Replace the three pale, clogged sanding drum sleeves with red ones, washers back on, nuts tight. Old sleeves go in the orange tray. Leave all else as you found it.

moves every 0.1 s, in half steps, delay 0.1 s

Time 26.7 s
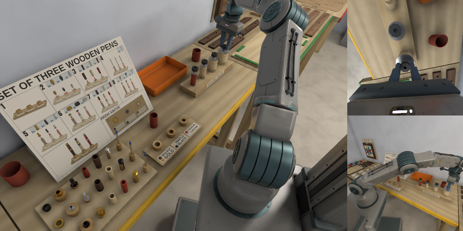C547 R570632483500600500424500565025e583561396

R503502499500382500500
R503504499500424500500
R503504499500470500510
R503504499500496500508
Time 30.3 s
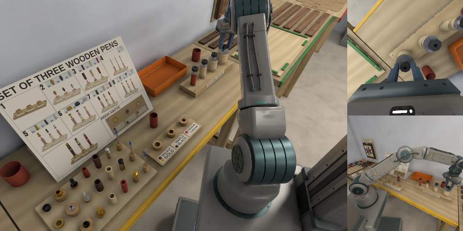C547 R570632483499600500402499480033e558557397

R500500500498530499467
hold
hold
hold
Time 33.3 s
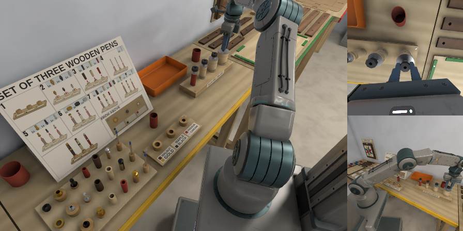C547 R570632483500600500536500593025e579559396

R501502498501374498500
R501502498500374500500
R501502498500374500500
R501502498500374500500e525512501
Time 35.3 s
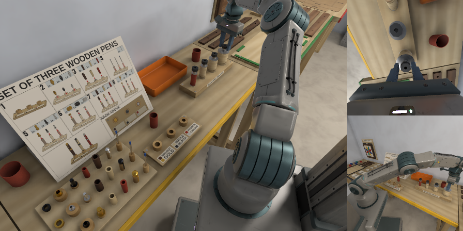C547 R570632483500600500431500573026e584561396

hold
hold
hold
R501500498500460500500
R501500498500418500500
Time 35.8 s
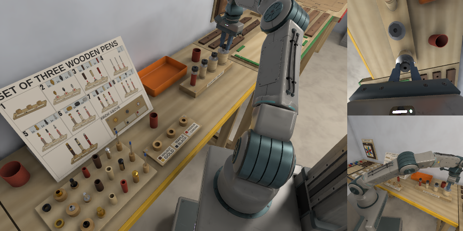C547 R570632483499600500431500573025e584561396

R501500498500398500500
R502498497500400500500
R501492498501422498500
R501488498501448498500
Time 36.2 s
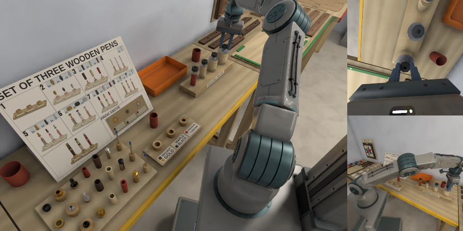C547 R570632483499600500402499519025e586562396

R501488498500472500500
hold
hold
R500500500
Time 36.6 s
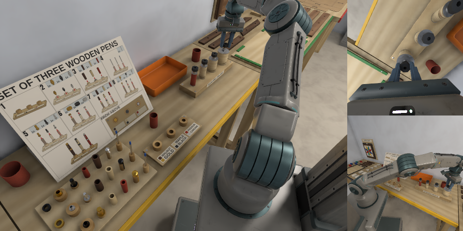C547 R570630483499600500400499494025e587562396

R498498499500508500500
R498488499500542500500
R502478497500582500500e493486496
R519474481500604500500e507470481
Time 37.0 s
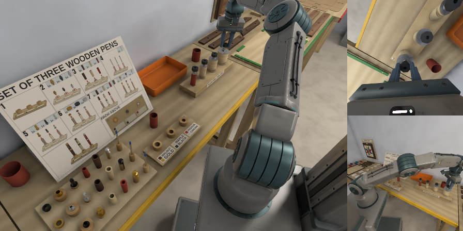C547 R570629483499600500400499506025e586562396

R538486464500606500500
R549510453500606500500
R547536453500606500500
R541558459499608502500
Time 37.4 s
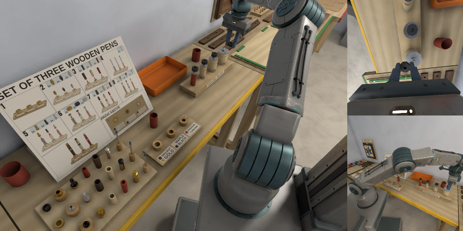C547 R576627477500600501430499572025e589554390

R534568467500608500500
R527576474500608500500
R519578481500608500500e495508509
R512576488500608500500
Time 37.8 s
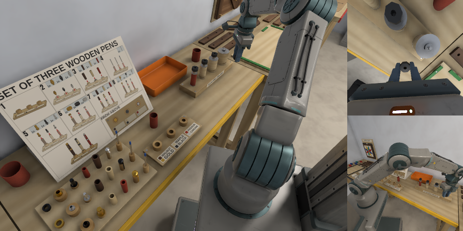C547 R583641470500600500500500600025e590550387

R506568494500600500500
R501552498500564500500
R500540500500526500500
R503528499
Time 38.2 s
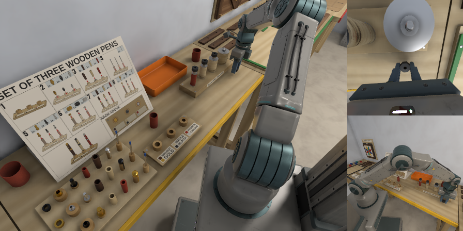C547 R585655468500600500561500579025e587553390

R502520501
R500510500
R500502500500500500513
hold
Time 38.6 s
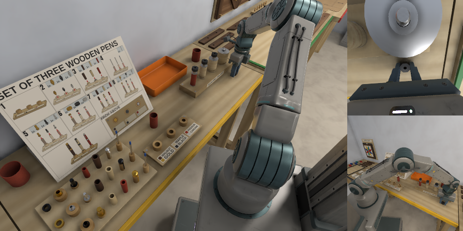C547 R585659468500600500563500578025e587555392

hold
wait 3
R498494499
R498486499
R500476500
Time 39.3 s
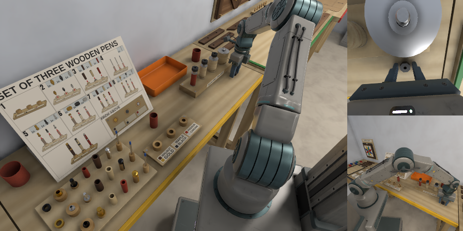C547 R585659468500600500563500578038e587555392

R497462501
R489426510
R475394522500498500494
R455386543
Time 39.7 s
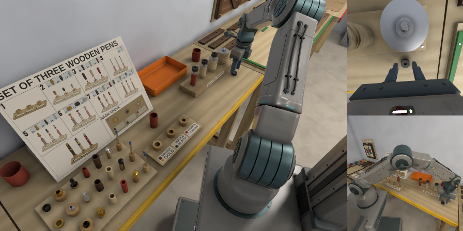C547 R585650469500600500563500578038e586552390

R440402557
R438436561
R446468551
R468490530
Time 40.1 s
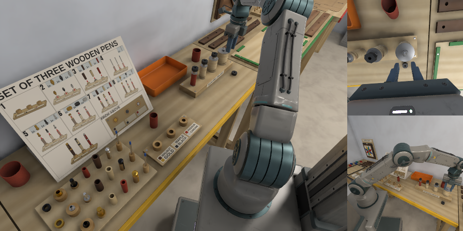C547 R574630479500600500562500578032e578553392

hold
R502500501
R503500499
R500504500
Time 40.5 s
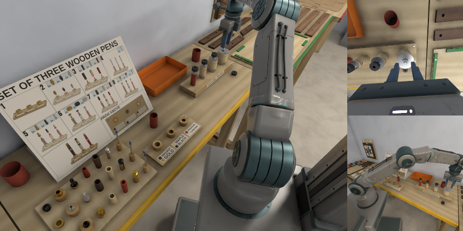C547 R570629483500600500562500578032e575557396

R500514500
R499526502
R499528502
R497522501
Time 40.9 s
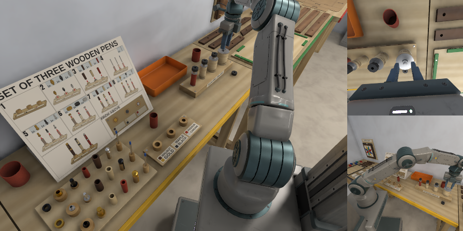C547 R570632483500600500562500578032e575557396

R497512501
R497508501
hold
hold
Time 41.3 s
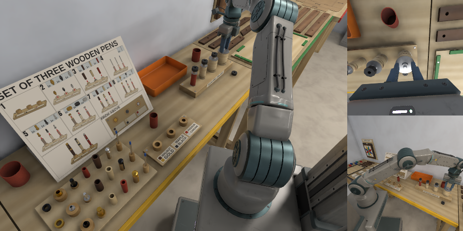C547 R569635483500600500562500578032e575559397

R500500500500500500468
hold
hold
hold
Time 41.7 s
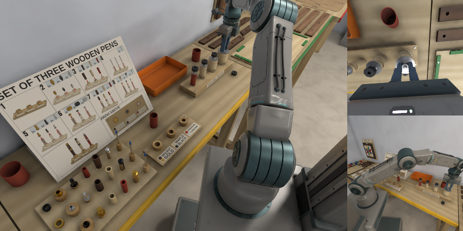C547 R569635483500600500562500578017e575559397

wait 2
R500490500
R500478500
R498460499
R501452491e507480488
R510468460
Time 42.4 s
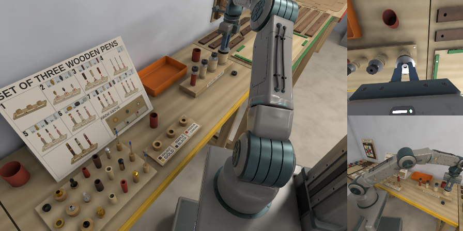C547 R569631483500600500562500578017e575558396

R523494423
R527526404
R524552409
R520578428
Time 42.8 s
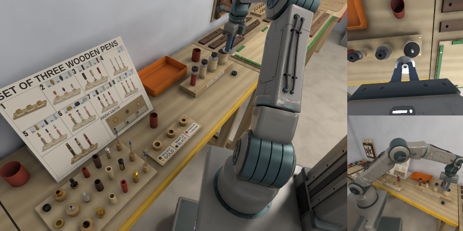C547 R573629470500600501562499578017e580544386

R515590444
R510592464
R505586480
R501566494
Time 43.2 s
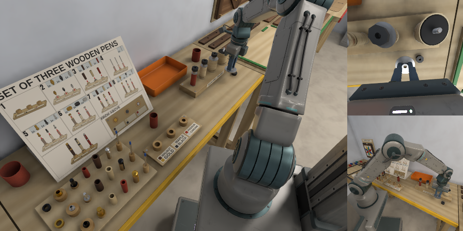C547 R576646458500600500562500578017e583542383

R499546497
R500528500
R500520500
hold
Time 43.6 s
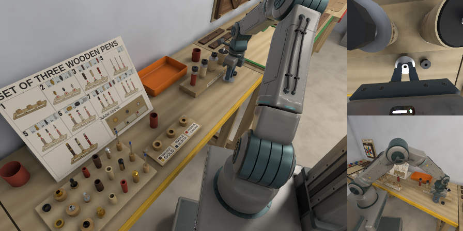C547 R576657457500600500562500578017e583546386

R498502499500500500513
hold
hold
hold
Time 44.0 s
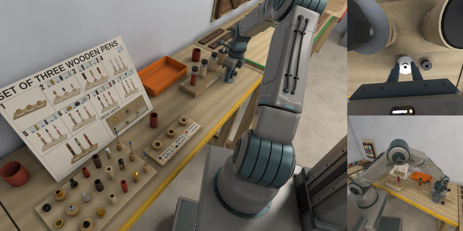C547 R576658457500600500562500578030e583547387

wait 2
R500486500
R499468502e504488489
R497438512
R496416523
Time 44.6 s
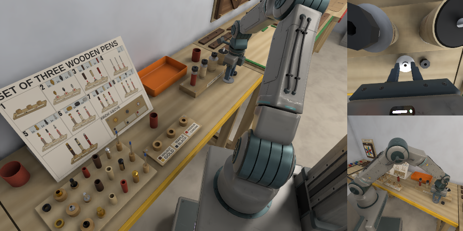C547 R576654458500600500562500578030e583545386

R490408540
R483416555500500500536
R480430572
R478442580
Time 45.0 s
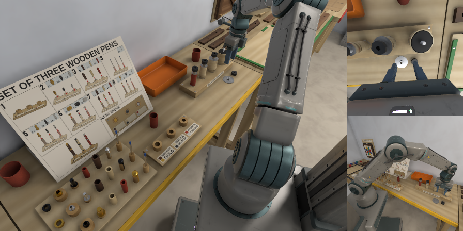C547 R574636467500600500562500578060e581543385

R480462579
R483484571
R489530545
R496564519502500501497
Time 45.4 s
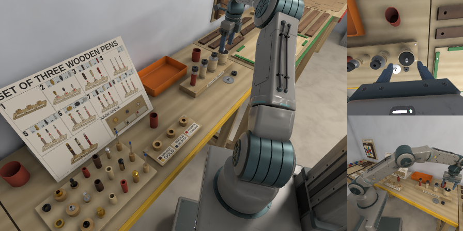C547 R570630482500600500562500578066e576555394

R502568501
R503550499500500500497
R500534500
R500524500500500500497
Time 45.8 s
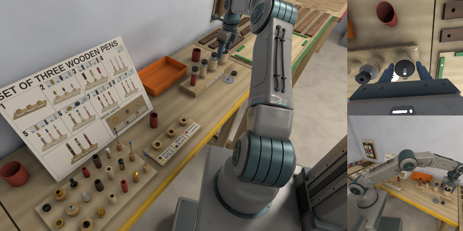C547 R570642483500600500562500578060e576561398

hold
R500502500501500498497
hold
R500500500500500500497
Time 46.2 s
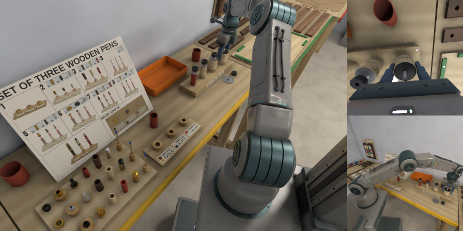C547 R570645483501600500562500578054e576562398

R500500500
R500500500500500500497
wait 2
R500490500502500501497
R500478500
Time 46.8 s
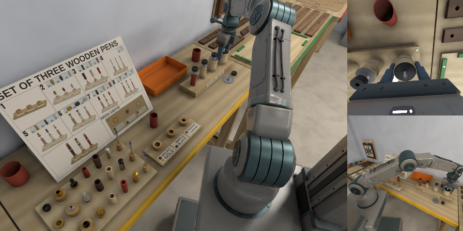C547 R569645483500600500562500578053e576562398

R500460500
R500448500
R500434500e501484491
R500424500e501484491
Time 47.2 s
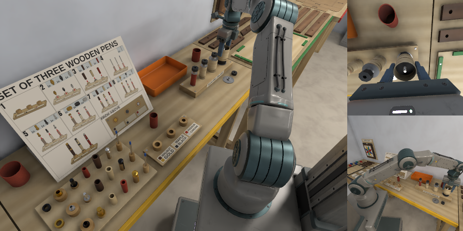C547 R570638483500600500562500578053e576559397

R498424499
R498434499
R498460499
R500486500
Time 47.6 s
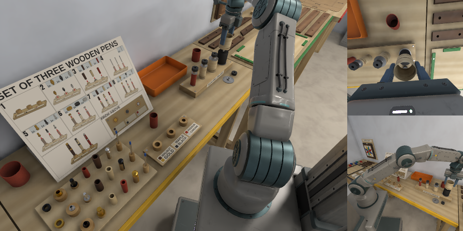C547 R569623483500600501562500578053e575555395

hold
hold
R477488491
R451478480
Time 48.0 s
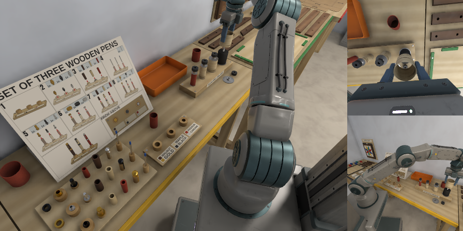C547 R569621483500600500562500578053e575555395

R416486468
R395506461
R385524459
R386532457
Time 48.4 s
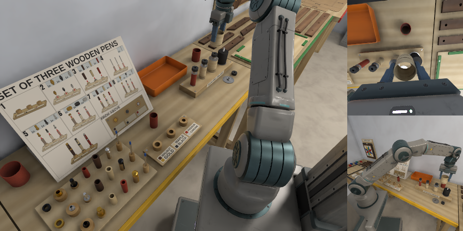C547 R554619477500600500562500578053e569548391

R387538458
R389540459e459492494
R389544459e459498499
R394546460
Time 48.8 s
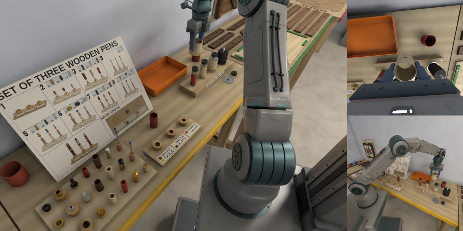C547 R531627468500600500562499578053e560544388

R402550462
R418554469
R452564483
R483572494
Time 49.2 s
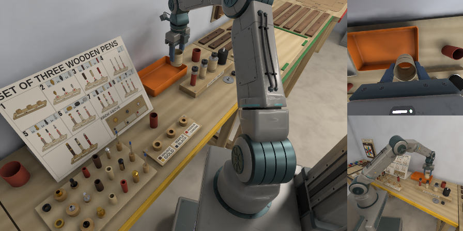C547 R511637460500600501562499578053e551545388

R500562500
R503544499
R500528500500500500500
R500520500
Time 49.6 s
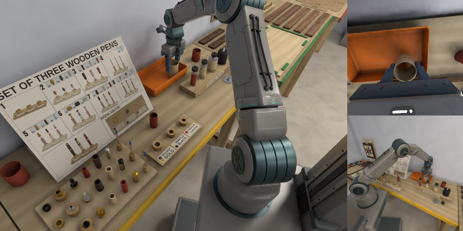C547 R509649459500600500562500578053e548550391

hold
R500502500500500500512
hold
hold
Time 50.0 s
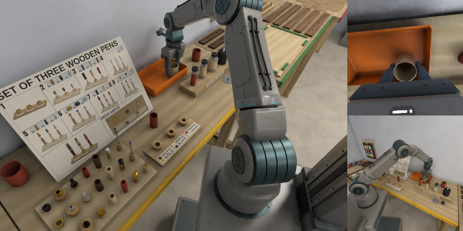C547 R509652459500600500562500578065e548551392

hold
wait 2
R500488500
R498472499
R498454499
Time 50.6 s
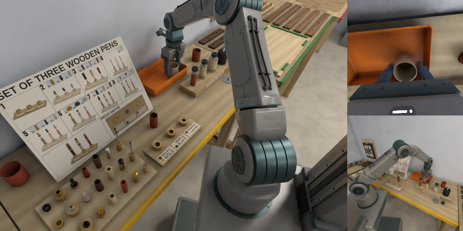C547 R509651459500600500562500578066e548551392

R502442492500502500503
R512436456502512501500
R519438414501522503500e527414428
R507440387501526503500e522408413
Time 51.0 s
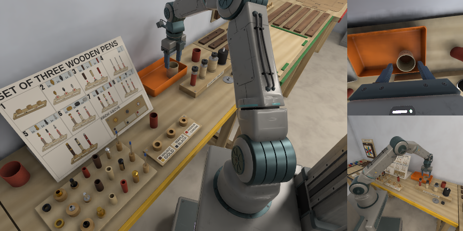C547 R509641457500600500565500576069e549544387

R485446381501526503500e507418406
R468450383502528501500e493430403
R459452382502528501500e489440405
R453452383502528501500
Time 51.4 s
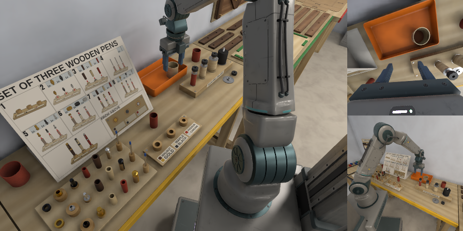C547 R508629433499600502578500563069e552526367

R448456385501526503500
R444458387501526503500
R441460388501528503500
R438462390502528501500
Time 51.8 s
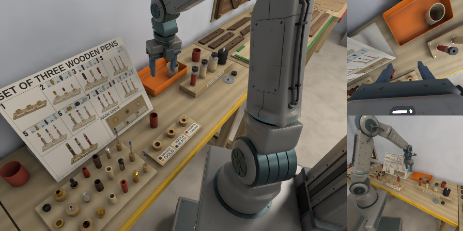C547 R498620409498600505589500546069e549517348

R435464391502526501500
R432466392502526501500
R431468393502528501500
R428472394502528501500
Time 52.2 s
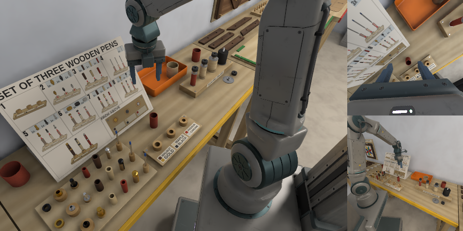C547 R485612386498600507596500528069e548513334

R426474395502528501500
R422476397502526501500
R419478398502526501500
R416482398502528501500
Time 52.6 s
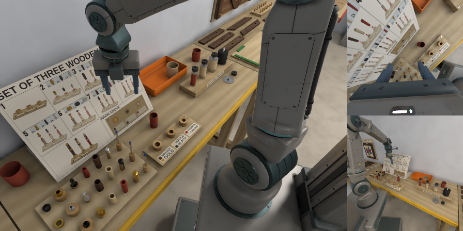C547 R471606364500600510600500509069e546512328

R413486401502528501500e448514518
R410490404502528501500e436522522
R407496409502528501500
R404502412503528499500
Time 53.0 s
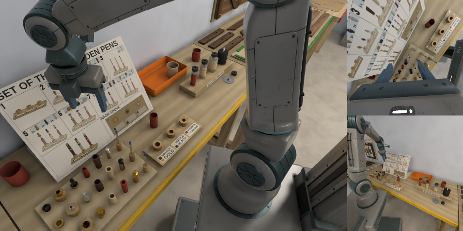C547 R453603343501599512599500489069e535515331

R399508416503528499500
R393520426503526499500
R391530437502526501500
R390544450502528501500
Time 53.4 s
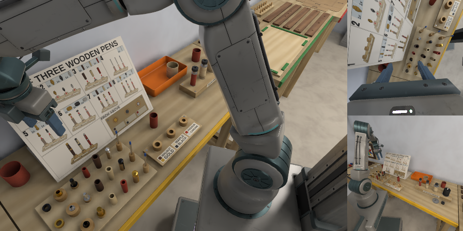C547 R432605326505599513595500470069e514524331

R391556465503528499500
R393570487503526499500
R401580506503526499500
R417582525503528499500
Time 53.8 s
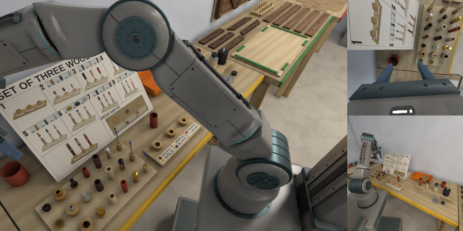C547 R410616318508599514588499452069e491542326

R434578533502526501500
R461564526502516501500
R486550512e485534510
R501532503
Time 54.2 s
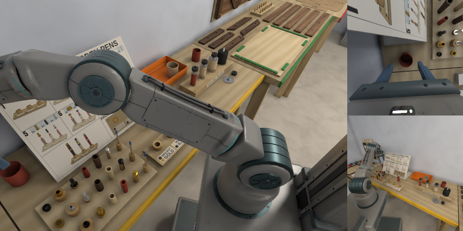C547 R396632322512598513578499437069e477563324

R501524503
R499514502
R500510500
R501504498
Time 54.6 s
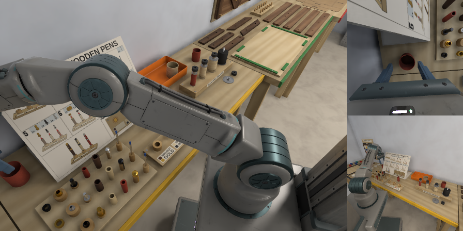C547 R396637322511598514578500437069e476565325

hold
hold
R503528502
R506556501
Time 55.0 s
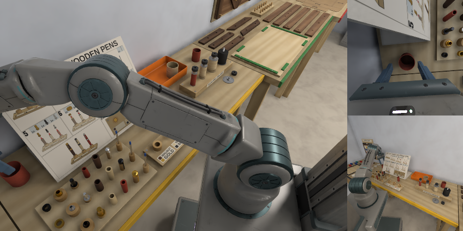C547 R396638322511598514578500437069e476565325

R508564502
R506552501500500500497
R506536501
R503526499500500500497
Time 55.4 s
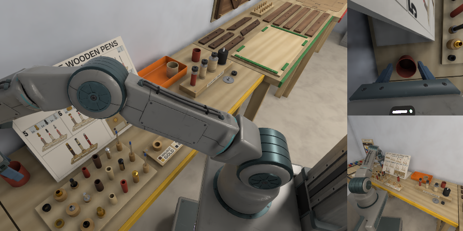C547 R398649323511598514578500438066e475567326

R501516498
R501510498500500500497
R502506501
R502502501499500502497
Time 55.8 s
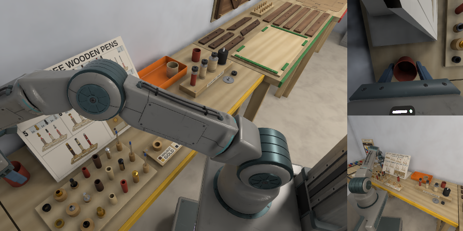C547 R398653322511598514578500437060e475568326

hold
R499498502500500500497
R500500500
R500500500500500500497
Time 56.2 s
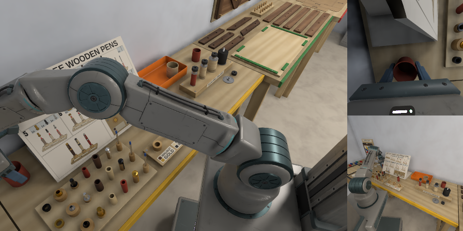C547 R398653323511598513578500437054e475568326

hold
R500500500500500500497
hold
hold
R500484500
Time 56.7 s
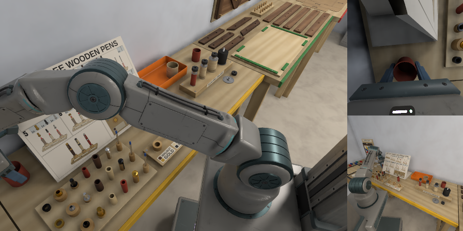C547 R398653322511598514578500437053e475568326

R500468500500500500497
R502446497
R507428492
R516404481e524452498
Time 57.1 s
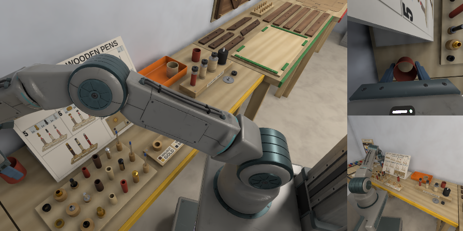C547 R398646322511598514578500438053e476565326

R526386472
R541382462
R559390456
R584410462
